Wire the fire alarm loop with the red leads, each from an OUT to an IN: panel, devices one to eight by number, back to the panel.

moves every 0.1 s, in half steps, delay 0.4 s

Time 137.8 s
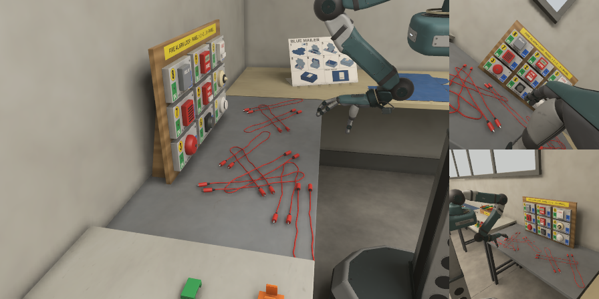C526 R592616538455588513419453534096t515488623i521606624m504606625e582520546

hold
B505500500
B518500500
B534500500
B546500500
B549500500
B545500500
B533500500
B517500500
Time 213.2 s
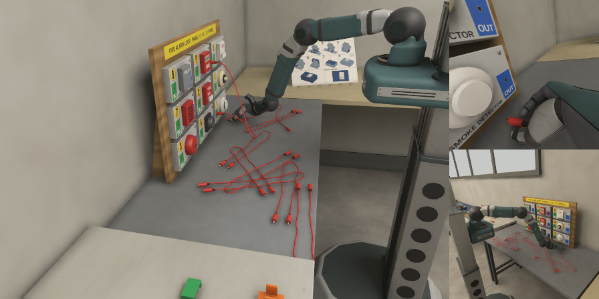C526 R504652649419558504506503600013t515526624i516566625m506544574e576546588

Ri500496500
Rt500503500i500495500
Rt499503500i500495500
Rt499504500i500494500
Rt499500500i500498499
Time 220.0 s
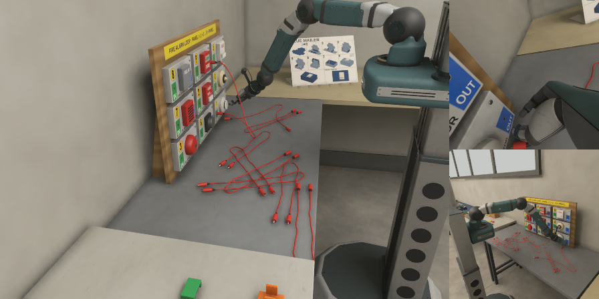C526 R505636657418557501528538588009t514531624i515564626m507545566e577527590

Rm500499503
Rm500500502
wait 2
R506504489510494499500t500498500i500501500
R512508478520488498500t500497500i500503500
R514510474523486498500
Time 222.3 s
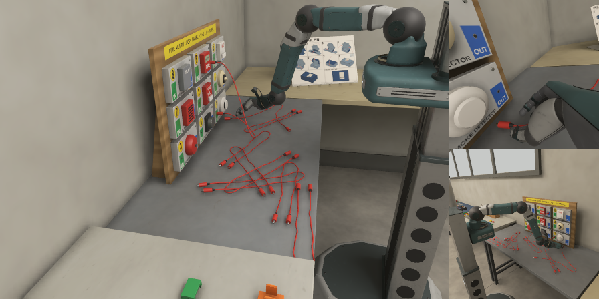C526 R511645648419559505509503600014t515527625i515567626m506544574e577536590

R494520503
R497516503
R500510500
R500504500500500500500
R500504500t500507500i500495500
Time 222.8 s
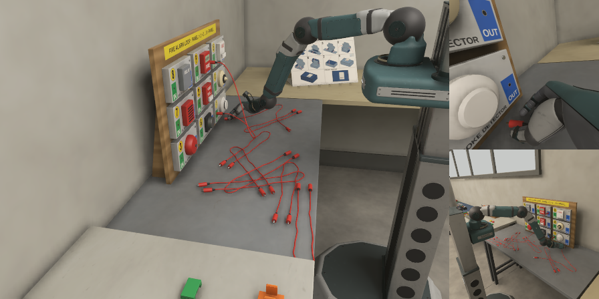C526 R502651650419559503506503600014t515527625i515567626m506544574e575546588

hold
Rt500507500i500494500
Rt499506500i500493500
Rt499506500i500493500
Rt499504499i500492499
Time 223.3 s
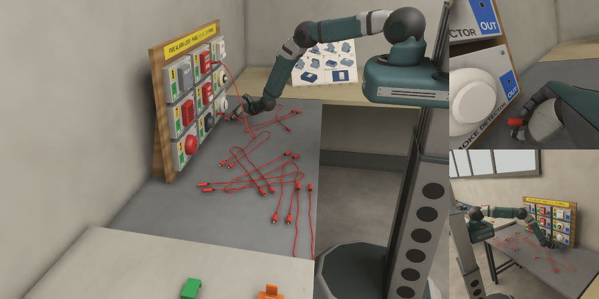C526 R501652651419558503506502600012t516528625i516566626m506544574e575548588

Rt500507497i501492497m500500499
Rt501512495i502487495m500500497
Rt502518493i503483493
Rt501517494m500500497
Rm500500497
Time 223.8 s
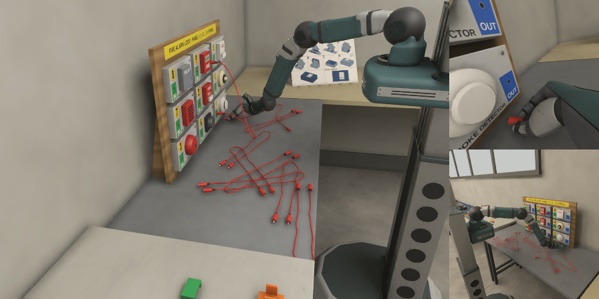C526 R501652651419558504506502600002t516535626i516560627m506544574e576548588

Rm500500497
Rm500500497
R501500499
R503488497t501516495i502485494m500500497
R507474496
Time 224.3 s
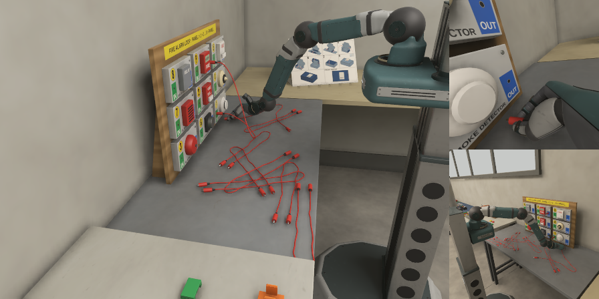C526 R501653651419558503506502600001t516536624i517558626m506544569e575548588

R517462495500502500500t501511497i501490497m500500497
R530458491499504501500t501507498i500493498m500500497
R537460493493506501500
R538464500486510499500t501509497i501491497
R536470507476516500500t501510497i502490497
R535476511467520500500t501512496i502488496m500501499
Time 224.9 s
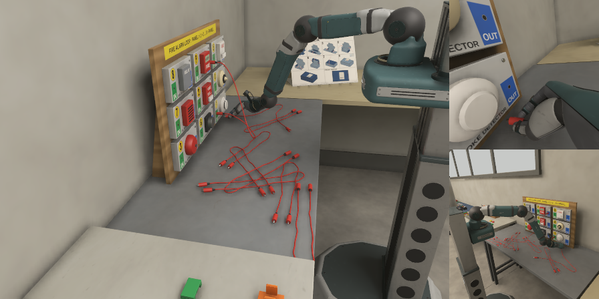C526 R503648650419558504507503600001t515536625i516559626m506544566e575542589

R533480513466522498500t501510497i502490497
R529480514467522500500t501511496i501488496
R516482515473518500500t501510497i501490497
R504486516480514499500t501508498i501491497
R487492515487506498500t501507498i501493498m500499501
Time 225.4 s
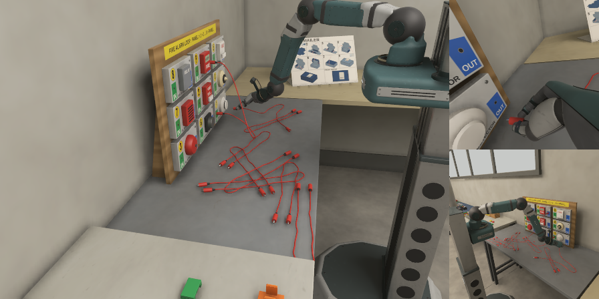C526 R514639651419558503518520596001t515536624i516559626m506545563e578526591

R471496516493502498500
R461498514497498500500
R460500512500496500500m500500501
R473500509
hold
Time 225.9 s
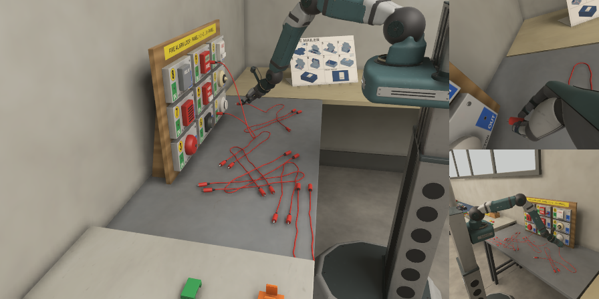C526 R516635654419559502532540586002t515535625i516559626m506545563e581519591

R500498500
hold
hold
hold
R492500500496504501500
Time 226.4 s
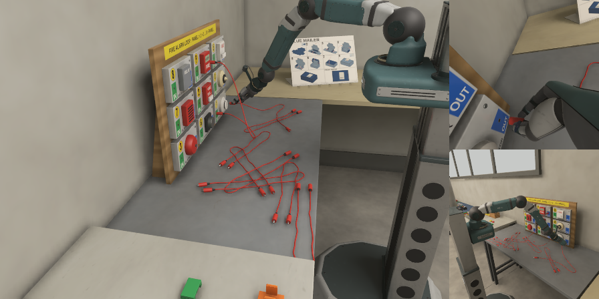C526 R508635657420559500531541586002t516535625i516559626m506545564e579523591

R482500501493506504500
R479500500
R483500502499500501500
R491500502499500501500
R496500501497502500500
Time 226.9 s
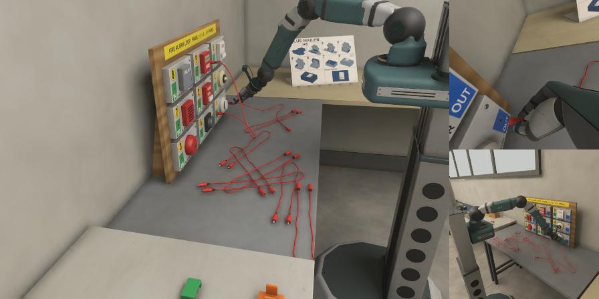C526 R507634657419559500532543584002t516535625i516559626m506545564e578523590

R496500501494504500500
R496500501496504501500
R496500501504498502500t501509498i501491497
R497500500511492500500t502510497i502489496
R499498501516488499500t502511497i502488496m500500499
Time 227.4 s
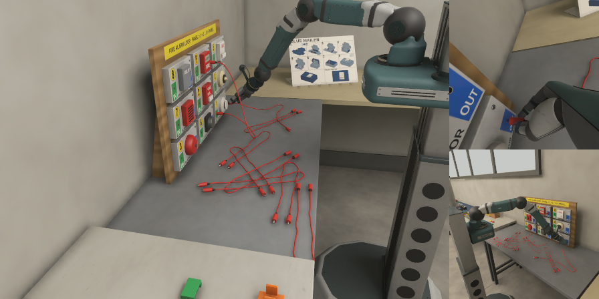C526 R504634657418558500533546582001t515535624i516559626m506545564e577525590

R497498503514488495500t502513496i502487496
R497498503502494493500t502514495i502486495
R496496501488502492500i502485495
R496498501480510496500
R497500500484516504500
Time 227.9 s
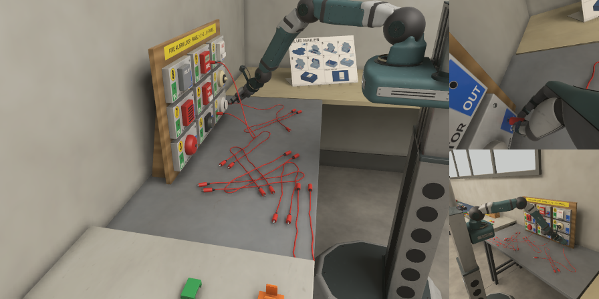C526 R504634658419558500529540587001t515536625i516559626m506545564e577526590

R497504497498512513500
R497506497511504517500
R499506499519496512500
R496502501521488502500
R494498503509492495500
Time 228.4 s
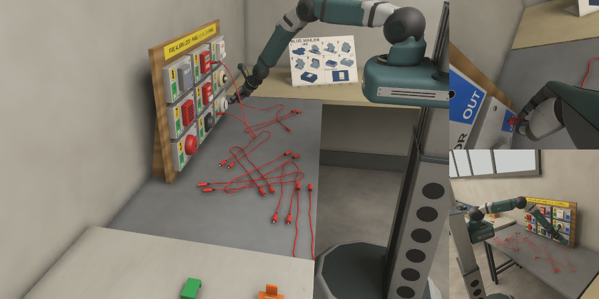C526 R504634658419559499534548581000t514536624i516559626m506545563e577525590

R494494503495498491500
R491494502492502494500
R493498501492504497500
hold
hold
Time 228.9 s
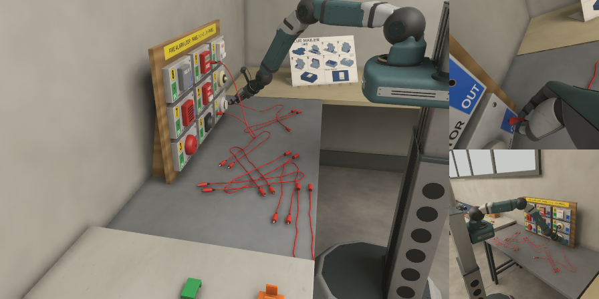C526 R504635658417556501529541587000t515536624i516559626m506545563e577527590

R496498501494506503500t504513496
R499500501488512505500
R499500499491512508500
R499502499497508508500
R497502500505500506500
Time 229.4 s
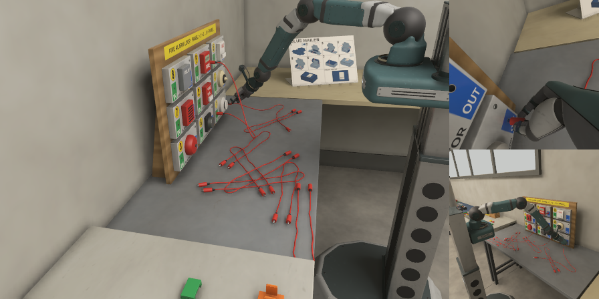C526 R504634658418558500531544584000t514536624i516559626m506545563e577526590

R496500501510494502500
R496496504503492492500
R494494505495492486500
R494496503493500493500
R496500501496506504500
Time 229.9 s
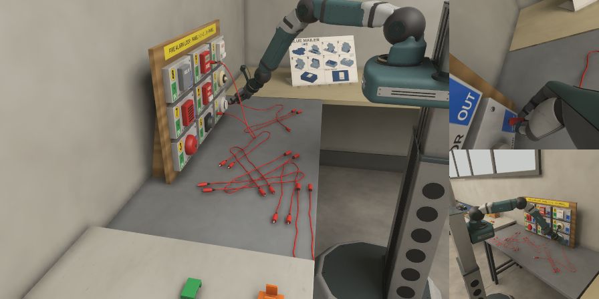C526 R504635657415553503534549581001t515536624i516559626m506545563e577526590

R494502500501502504500
R493500501504496499500
hold
hold
hold
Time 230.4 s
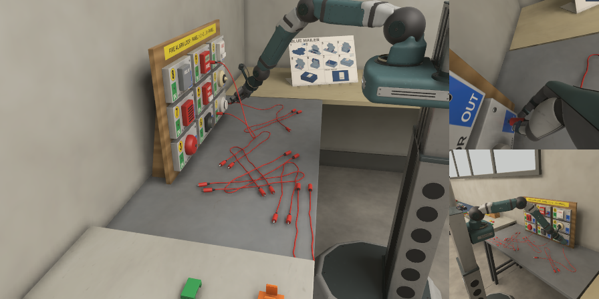C526 R504634658418557501535549580000t515536624i516559626m506545563e577526590

R496500501496504501500
R496502501491508502500
R494500503499500499500
R494498503506490495500
R494500503517488501500
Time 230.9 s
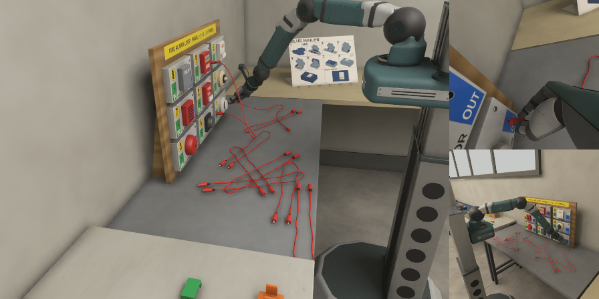C526 R503634658418558500534548581000t515536624i516559626m506545563e577526590

R496504501522492509500
R497506497513502518500
R497504497502512520500
R496502498488514511500
R494500503480512499500
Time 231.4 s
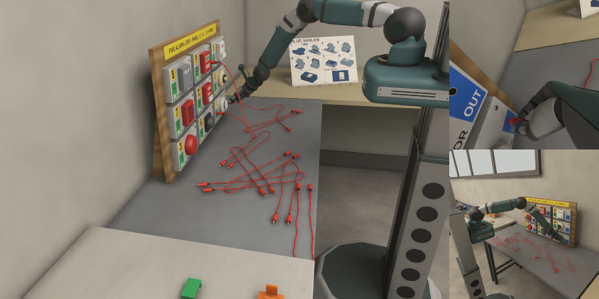C526 R503634658418557500531544584000t515536624i516559626m506545563e577526590

R493494504485502489500
R494492505496492484500t505514496
R494496505508488490500
R494500503514490501500
R494502500510498505500
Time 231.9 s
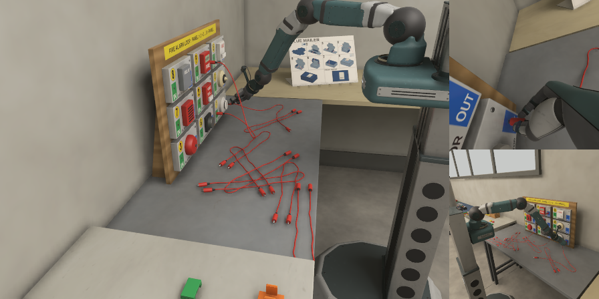C526 R503635658414552505535551579000t515536624i516559626m506545563e577527590

R494502500500504506500
hold
hold
R497500503t502510497i502489496
R499500501t501503499i501496499
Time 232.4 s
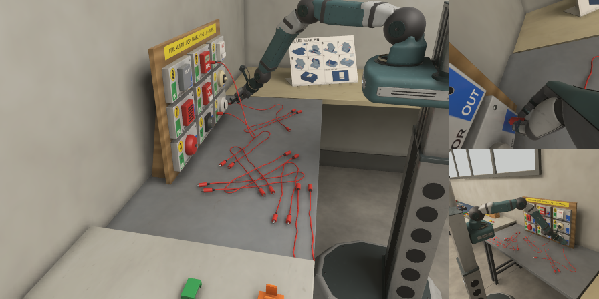C526 R503634658416555502532546583000t516536624i516559626m506545563e577527590

Rt500499500i500501500
R499500501t500497500i499503500
R503504500503498500500t500495500i499505500
R510510496507496499500t500494499i499506499m500500502
R517510495511494498500t500496500i500503500m500499507
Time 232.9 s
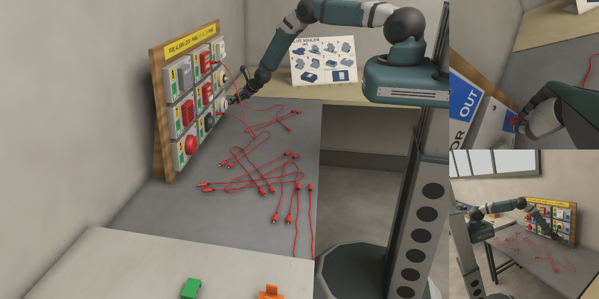C526 R503635658416554503532547582001t516536625i516559626m506545563e577527590

R517506495511492498500i500501500m500499505
R513502496509494498500i500499500
R509502498504496499500m500499504
hold
Rt499500500
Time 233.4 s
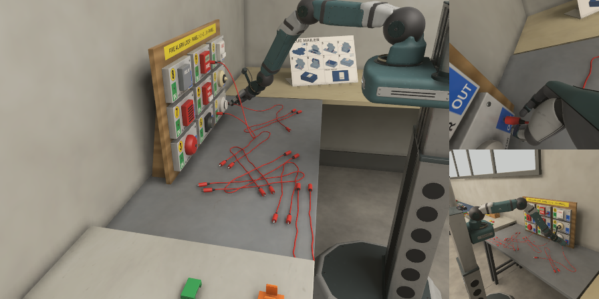C526 R506636657416554503530541586010t516529624i515566626m506544567e577527590

R500500500500500500500m500500502
Rm500501502
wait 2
R499498499
Rt500506500i500494500
hold
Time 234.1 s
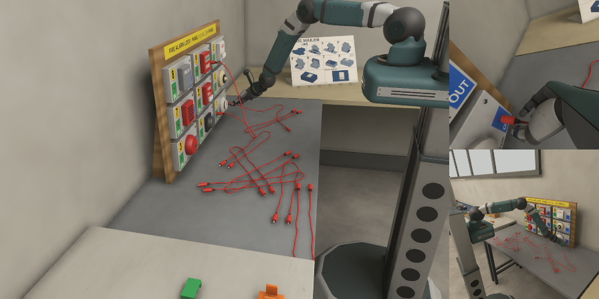C526 R507637657417555503528538588010t515529625i515565626m507543573e578527591

Rt500506500i501494500
Rt501505499i501495499
Rt500503500i500497500
R497498500t501505498i501495498
R494496503t501509497i502490497m500500497
R490494504t501507497i501492497
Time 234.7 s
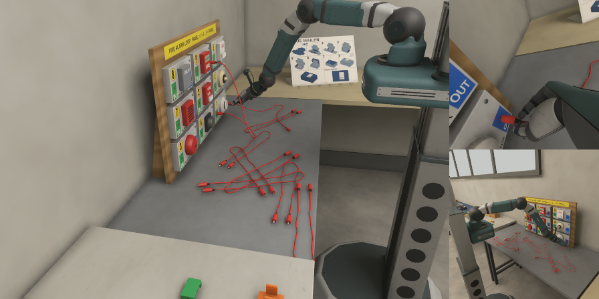C526 R507636656417555503528538588002t515534625i516559626m507543574e578527590

R487494504499500501500t501507498m500500497
R483494505t502509497i502490496m500500497
R478496506t502510497i502489496m500500497
R476496506t502512496i502487495m500500497
R473496503499498501500t503507498i502492497m500500497
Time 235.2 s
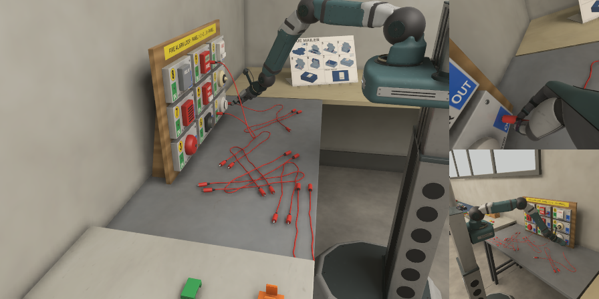C526 R507636657417555502528538588000t515538624i516556625m507543572e578527590

R477498502m500500497
Rt503504499i501494498m500501498
Ri501494499m500501500
hold
Rm500500502
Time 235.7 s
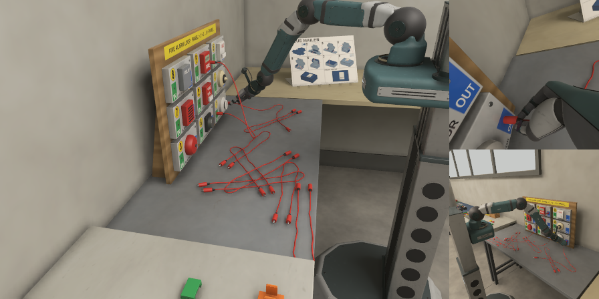C526 R505636657417556502529540587000t513539623i516556625m507544567e577527590

hold
R481496503
R486496502503500503500
R492498500
R497500497
R502500496t502503499i501495498m500500501
R500500497500500500500t500501500i500499500
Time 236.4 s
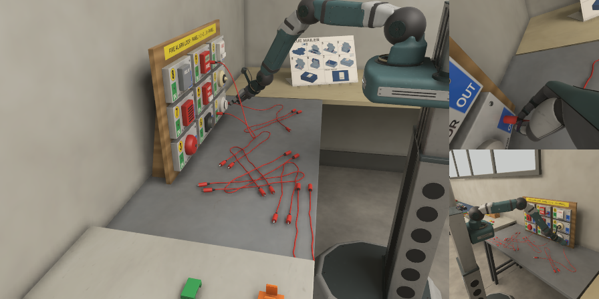C526 R505636657417556502529540587000t513538623i516557625m507544567e577527590

Rt499499500i500501500m500500499
Rt499497500i500503500m500500499
R500500500t499495500i499505500
R500500500t500493500i499509500m500500502
Rt501494501i499507500
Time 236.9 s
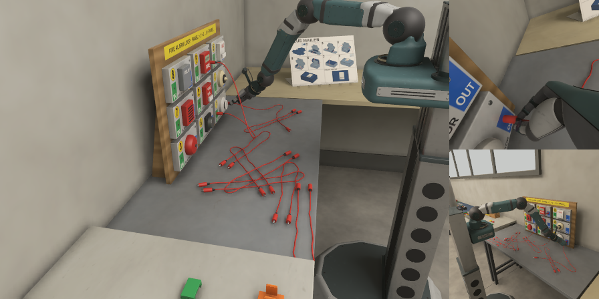C526 R505636657416555502529540587000t514537624i516557626m507544568e577527590

Ri500504500
Rm499500502
Rt501499500
Rm500500502
Rm500500502
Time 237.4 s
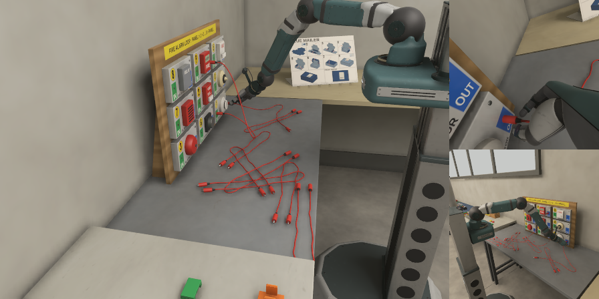C526 R506636657416555502529540587009t513531624i515565625m507544569e577527590

Rm500500502
Rm500500502
hold
R501498499m500500502
R517490498500502500500
R534484496500504500500
R550482492500506500500
R560482488500506500500
R572484481501506499500
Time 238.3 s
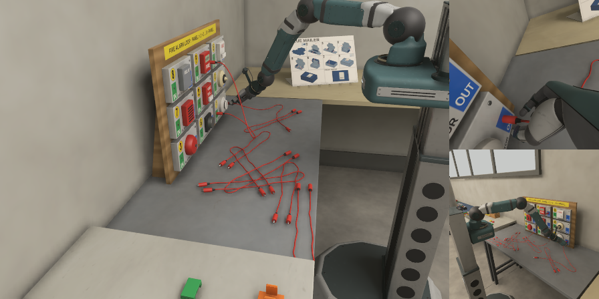C526 R506635657416555503529540587011t515529624i516566625m506544574e577526590

R579486474503504497500
R575488469508496490500
R565492467514486482500t500499500
R550494465522474474500
R536496462530462467500
